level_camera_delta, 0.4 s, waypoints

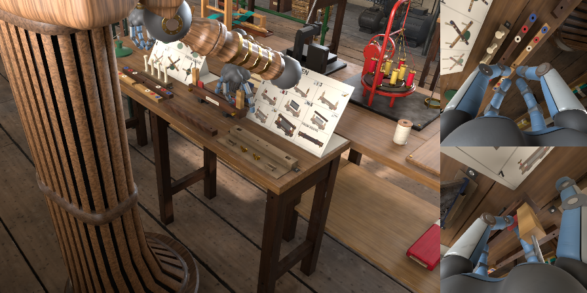R 74 872 1622, -2 100 -1, -75 -2 -66, 3, tips 0 -12 177, 115 0 177, 0 10 178, -115 0 177. L -354 729 1906, 0 100 0, 55 0 -83, 23, tips 0 22 179, 21 0 178, 0 -21 178, -21 0 178. Base. Camera 1821, 1 57 82, 100 -1 0

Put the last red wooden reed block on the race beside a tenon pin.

R501499499500500500504t500497500i500500500m500501500r499500499 L500500501499500500501t500500500i500500500m500500500r500500500 B500500500
